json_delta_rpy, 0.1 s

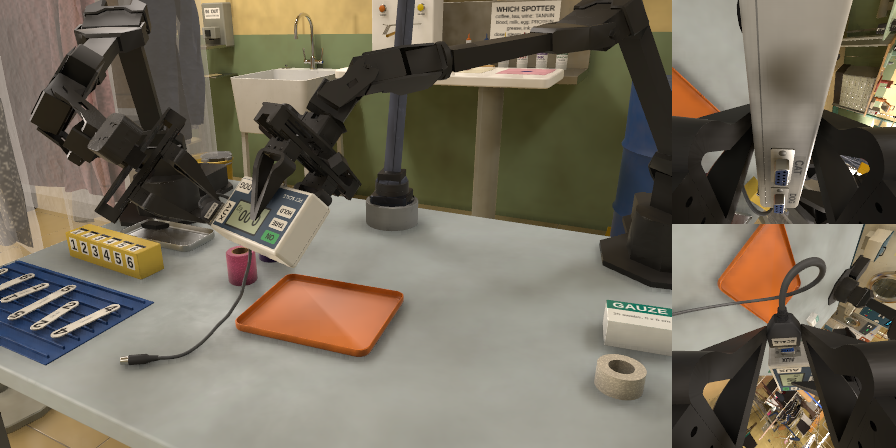R 435 -124 168, -30 72 -63, -64 34 69, 30. L 476 -18 178, 63 -36 -69, 57 -39 73, 33. Camera 1005 264 397, -87 -33 -36, -34 94 -3

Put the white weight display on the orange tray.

{"right": {"position": {"x": 0.6, "y": 0.8, "z": -0.2}, "grip": 0.30}, "left": {"grip": 0.42}}
